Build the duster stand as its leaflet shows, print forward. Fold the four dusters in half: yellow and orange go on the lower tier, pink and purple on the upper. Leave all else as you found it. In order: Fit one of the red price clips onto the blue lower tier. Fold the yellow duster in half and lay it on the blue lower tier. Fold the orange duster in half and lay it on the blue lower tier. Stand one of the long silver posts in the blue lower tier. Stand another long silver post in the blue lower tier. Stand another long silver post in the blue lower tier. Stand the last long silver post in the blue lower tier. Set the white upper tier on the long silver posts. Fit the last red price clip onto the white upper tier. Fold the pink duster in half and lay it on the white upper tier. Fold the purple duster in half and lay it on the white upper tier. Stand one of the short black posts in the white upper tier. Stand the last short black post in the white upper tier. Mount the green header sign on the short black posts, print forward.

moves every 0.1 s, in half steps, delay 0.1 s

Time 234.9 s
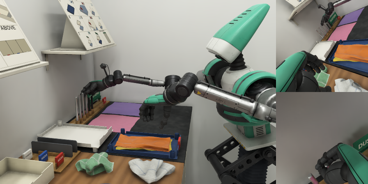C514 R422598629431558457447500585000t515549620i524550624m505549623r490543556l478542551e551587647 L515583483484597520561525425041t515481624i521425625m504425625r487425622l472423610e610564423

Rt502510496i498494497m501495497
hold
Rt502509496m500495497r500500501
Rt501499499i499499499m500501499r500499502l501499503
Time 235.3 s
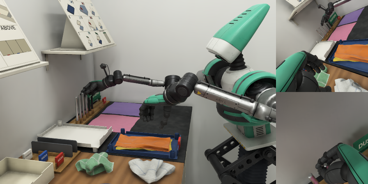C514 R422598629431558457447500585000t515549621i523552625m506550624r490543555l478542551e551587647 L515583483484597520561525425041t515481624i521425625m504425625r487425622l472423610e610564423

Rt500486502i501508500m500510501r500498505l501497505
R501498498t500481503i501512500m501515501r500498506l500499506
Rt499482504m501513502l500499504
Ri500506501
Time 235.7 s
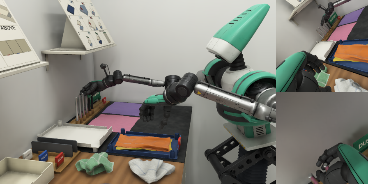C514 R422598629431558457447500585012t515534623i524561625m506562625r490541561l478540556e551587647 L515583483484597520561525425041t515481624i521425625m504425625r487425622l472423610e610564423

Rr500500502l500500502
Rt500499500r500500502
Rr500500502l500500502
Rr500500502
Rr500500502
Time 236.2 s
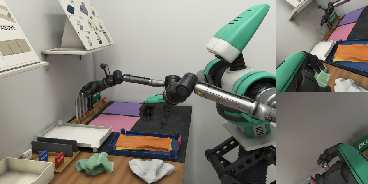C514 R422598629431558457447500585021t515529624i524565626m507565625r490541564l478539559e550587647 L515583483484597520561525425041t515481624i521425625m504425625r487425622l472423610e610564423

hold
Rl501500500
R503498503
R512498509
R522496518t500499500i500501500
R529492522
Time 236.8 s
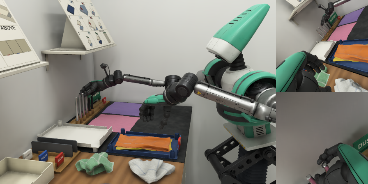C514 R423598630431558457447500585022t515529624i524565626m507565625r490541566l479539559e551587648 L515583483484597520561525425041t515481624i521425625m504425625r487425622l472423610e610564423

R531490523t500496500i500504500m500504500e526494534
R530492520
R526490517501498498500
R520490518505496495500t500496500i500503500m500503500
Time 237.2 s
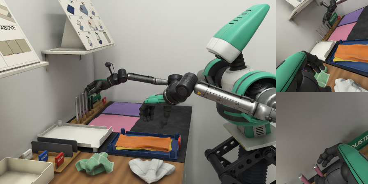C514 R429596634431558457447500585028t515526624i524568626m507568625r490541566l479539559e556587655 L515582483484597520561525425041t515481624i521425625m504425625r487425622l472423610e610564423

R514490518512490493500
R507492519518486488500
R506494518523482483500
R506494518526480482500
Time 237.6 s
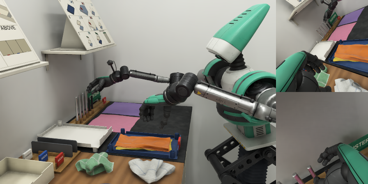C514 R432595638436564457442496581034t514522624i524571626m507571625r490541566l479539559e559584658 L515583483484597520561525425041t515481624i521425625m504425625r487425622l472423610e610564423

R504494518525480484500
R504494516523482483500
R503496511525482484500
R500496506525480484500
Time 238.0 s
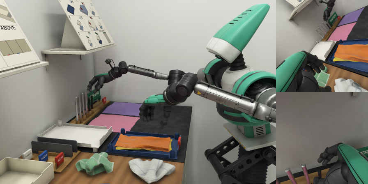C514 R434594642450578462430490571034t514522624i524571626m507571625r490541566l479539559e557580657 L515583483484597520561525425041t515481624i521425625m504425625r487425622l472423610e610564423

R498496501525482484500
R496496499526484486500
R496498499530484489500
R492500498531484492500
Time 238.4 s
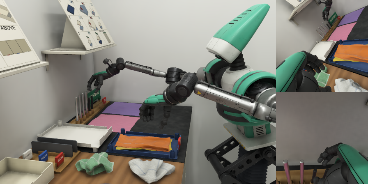C514 R434594643464589472421486559034t514522624i524571626m507571625r490541566l479539559e553576654 L515583483484597520561525425041t515481624i521425625m504425625r487425622l472423610e610564423

R490502497531484492500
R486506496529484491500
R485504496529484491500
R485504494527486493500
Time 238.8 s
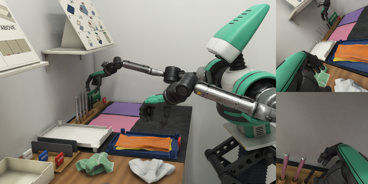C514 R432595643472595488413480546034t514522624i524571626m507571625r490541566l479539559e549574650 L515583483484597520561525425041t515481624i521425625m504425625r487425622l472423610e610564423

R485504494522488494500
R487506494518490494500
R491504495516492496500
R493504496511494497500
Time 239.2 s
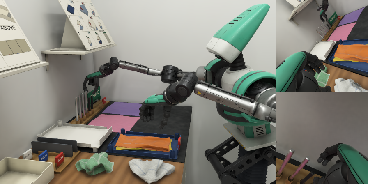C514 R429596642477597502408478534034t514522624i524571626m507571625r490541566l479539559e545572645 L515583483484597520561525425041t515481624i521425625m504425625r487425622l472423610e610564423

R495500497507496498500
hold
R500498500502500501500
hold
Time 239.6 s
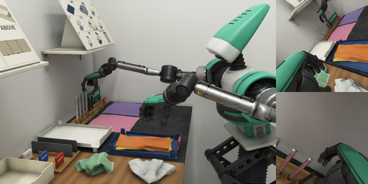C514 R428597642479598507407478529034t514522624i524571626m507571625r490541566l479539559e544571642 L515583483484597520561525425041t515481624i521425625m504425625r487425622l472423610e610564423

hold
R498502493
R495502488
R493504480
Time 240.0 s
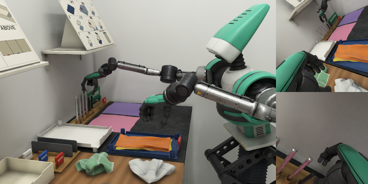C514 R428597642479597507407478530034t514522624i524571626m507571625r490541566l479539559e544571642 L515582483484597520561525425041t515481624i521425625m504425625r487425622l472423610e610564423

R492506477
R492510475
R492512477
R494514478
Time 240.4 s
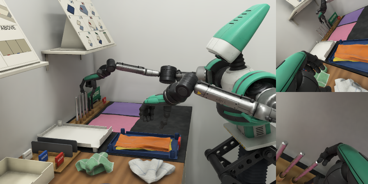C514 R426599637479597507407478530034t514522624i524571626m507571625r490541566l479539559e542571639 L515583483484597520561525425041t515481624i521425625m504425625r487425622l472423610e610564423

R495516480
R495514486e498500493
R497512489e499498496
hold
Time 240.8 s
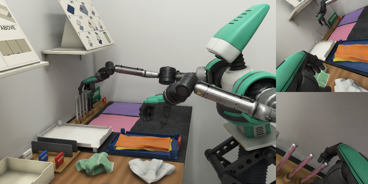C514 R425602633479597507407478529034t514522624i524571626m507571625r490541566l479539559e541572637 L515583483484597520561525425041t515481624i521425625m504425625r487425622l472423610e610564423

hold
hold
R500500500t501504500i500496500m500497500
Rt501506500i500494500m500495500
Rt500506500i500494500m500495500
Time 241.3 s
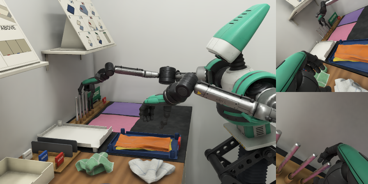C514 R425603632479597507407478530033t515523624i524570626m507571625r490541566l479539559e541572636 L515583483484597520561525425041t515481624i521425625m504425625r487425622l472423610e610564423

Rt500505500i500494500m500495500
Rt500504500i500494500m500495500
Rt500504500i500494500m500495500
Rt500504500i500493500m500494500
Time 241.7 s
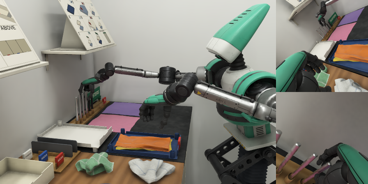C514 R425603632479597507407478529019t515530624i524562626m507564626r490541566l479539559e541572636 L515583483484597520561525425041t515481624i521425625m504425625r487425622l472423610e610564423

Rt500505500i500493500m500494500
Rt500505500i500493500m500494500
Rt500505500i499494500m500494500
Rt500501499i499497499m500499499
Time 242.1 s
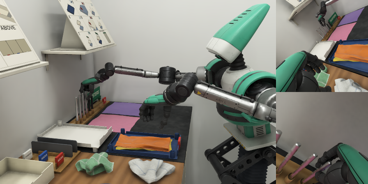C514 R425603632479597507407478529007t515534625i524555626m507557626r490541566l479539559e541572636 L515583483484597520561525425041t515481624i521425625m504425625r487425622l472423610e610564423

Rt501509497i498495498m499496498r500500499l500500499
Rt502518493i498492496m499493495r500500497l500500497
Rt502520493i498491496m499492496
Rt502515495i498493497m500493497r500500497
